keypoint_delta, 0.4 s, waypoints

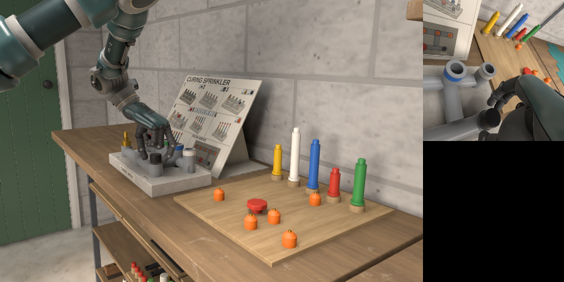R -142 234 846, 0 100 0, 98 0 -19, 39, tips 15 20 124, 23 74 125, 7 74 125, -10 40 66, -21 39 59. Base. Camera 322, 0 23 97, 100 0 0

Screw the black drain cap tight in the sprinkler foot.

R502499499509500453487500547t499499500i500500500r500500500l500500500 B500500500
